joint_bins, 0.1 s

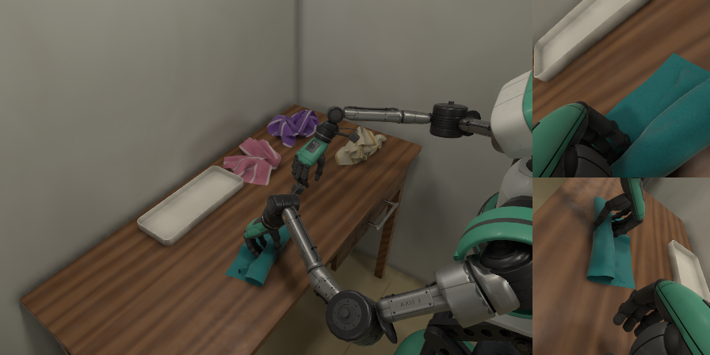R joints 79 32 -69 65 96 -66 -47, 620 -112 863, 0 -1 -100, 31 95 -1, 32, tips 15 23 124, 21 70 125, 4 71 125, -12 71 122, -27 72 109. L joints 59 30 -51 81 38 -78 39, 612 159 804, -19 0 -98, -98 -3 19, 27, tips 19 -14 125, 25 -58 127, 2 -55 127, -13 -53 122, -28 -49 110. Torso joints 221. Base. Camera 132 814 1708, 46 -64 -62, -83 -56 -4

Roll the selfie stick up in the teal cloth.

128 128 128 129 128 128 128 86 128 128 128 128 128 128 128 128 128 128 128 128 128 128 128 127 130 129 133 126 129 131 33 128 128 128 128 128 128 128 128 128 128 128 128 128 128 128 128 128 128 128
